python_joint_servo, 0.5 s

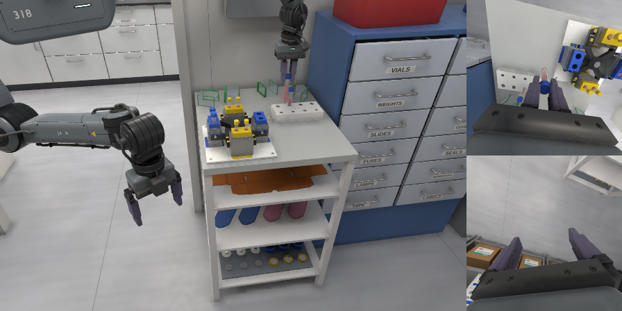R joints 20 -7 -42 82 37 -104 6, 463 14 132, 0 0 -100, 0 100 0, 94. L joints 23 106 -56 101 -56 9 -117, 270 634 234, 0 0 -100, -50 -87 0, 21. Torso joints 609. Base. Camera 1000 -174 679, -64 49 -59, 62 79 -1
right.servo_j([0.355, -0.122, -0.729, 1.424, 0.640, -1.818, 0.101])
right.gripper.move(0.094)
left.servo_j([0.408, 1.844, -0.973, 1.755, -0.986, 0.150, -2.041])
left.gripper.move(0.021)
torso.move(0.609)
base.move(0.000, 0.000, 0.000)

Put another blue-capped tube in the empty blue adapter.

left.servo_j([0.418, 1.836, -0.964, 2.069, -0.988, -0.022, -1.774])
left.gripper.move(0.000)
